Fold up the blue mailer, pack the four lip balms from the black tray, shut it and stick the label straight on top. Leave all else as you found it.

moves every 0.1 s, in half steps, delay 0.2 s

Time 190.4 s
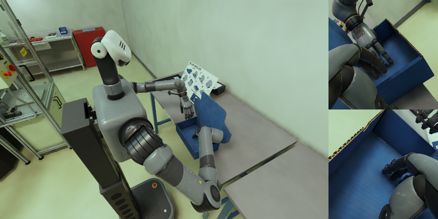C540 R546708409500600503467498594096t518491622i529606623m506607624r482607621e526647304 L526685457503600492463509593060t517492623i527415625m506415625r484415621e431642485

hold
L501502502
hold
L503502503
hold
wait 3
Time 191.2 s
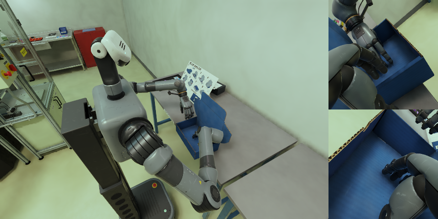C540 R546708409500600503467498594096t518491622i529606623m506607624r482607621e526647304 L526685457503600492463509593060t517492623i527415625m506415625r484415621e431642485

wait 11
Rm500497501
hold
hold
hold
hold
hold
Rt500501501
hold
hold
Rm500497502
hold
hold
hold
Rt499500500
hold
hold
Rt500501500m500498501
hold
hold
hold
hold
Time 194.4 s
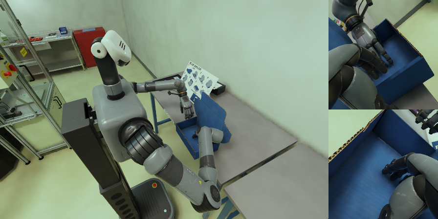C540 R546708409500600503467498594096t517492622i529606623m506607625r482607621e526647304 L526685457503600492463509593060t517492623i527415625m506415625r484415621e431642485

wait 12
Rm500498501
hold
hold
hold
hold
hold
hold
hold
hold
hold
Rm500498502
hold
hold
hold
L502516501
L502530499
L502530499
L502524501
L505522503
Rm500498501 L503524503
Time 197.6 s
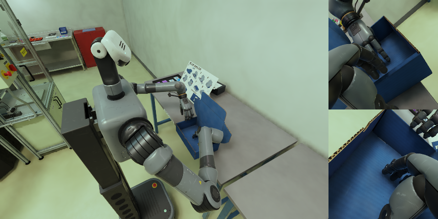C540 R546708409500600503467497594096t517492622i529606623m506607625r482607621e526647304 L526689456503600492463509593060t517492623i527415625m506415625r484415621e431643484

L501520504
hold
Li500503500m500502500r500501500
Lm500503500
Lr500502500
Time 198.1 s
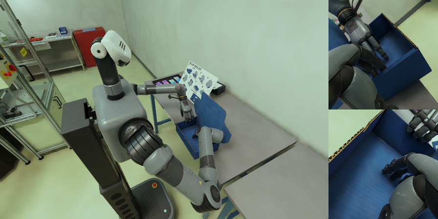C540 R546708409500600503467498594096t517492622i529606623m506607625r482607621e526647304 L526693456504600491463509593062t517492623i527413624m506413624r484414621e431644483

Li500504500
Rm500498500 Li500504501m500503500
Lr500503500
Lm500504500
Rm500497501 Li500504500
Li500505500r500503500
Rm500497502
Lm500504500r500503500
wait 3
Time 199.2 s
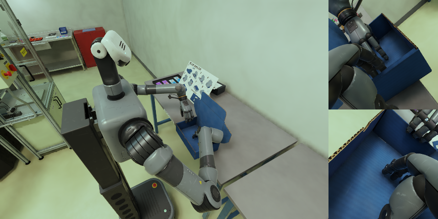C540 R546708409501600502467498594096t517492622i529606623m506608624r482607621e526647304 L526693455504600491463509593061t517492623i527415625m506415625r484415621e431644483

Rm500496501
Rm500496502 Li500505499r500503500
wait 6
Li500504500
hold
hold
Rm500496501
hold
Rm500495501 L502494508i500504501
L503478503
L502470506
Rm500496502 L497472518r500500499
L496492516i500499500m500498500r500498500
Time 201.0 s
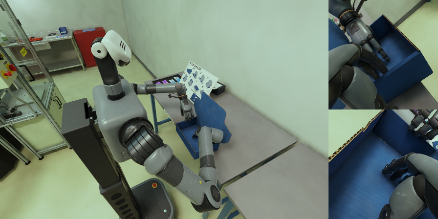C540 R546708409500600503467498594096t518491622i529606623m506607624r482607621e526647304 L527690456503600492463509593059t517492623i527417625m506417625r484417621e431644483

L500514508i500497499
L502528501m500497500
L504528501i500498500
L502528501i500498500
R501520496 L502528501i500497501
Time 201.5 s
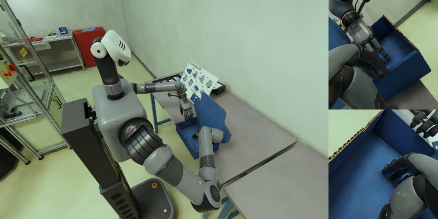C540 R546708409501600503467497594096t517491622i529606623m506607625r482607621e526647304 L526689458504600491463510593059t517492623i527417624m506416624r484415621e430643484

L502528501m500498501
hold
Rt501501500 Li500496500m500497501
hold
Li500496500
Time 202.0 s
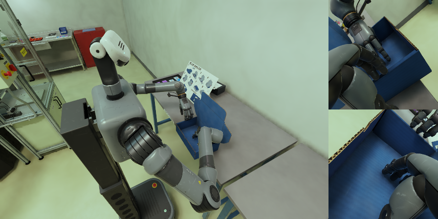C540 R546708409501600503467498594096t517492622i529606623m506607625r482607621e526647304 L526689458505599489464512592059t517492623i527417624m506416624r484415621e430643484

Rt501501501 Li500496501m500497502
hold
Li500495501
Rt502501500 Lm500497502
hold
L502526499m500497502
hold
Li501494500m500497502
Rm500496501
